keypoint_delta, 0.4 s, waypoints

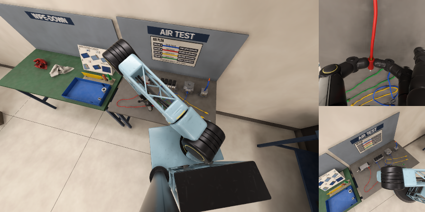R -80 1055 534, 20 98 5, -2 -5 100, 8, tips 0 -18 157, 30 108 170, 0 13 159, -30 98 176. Camera 1093, 0 89 45, 100 0 0

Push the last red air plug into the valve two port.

R527430510467505514464505499t500513492i500493504m500478485r500497500
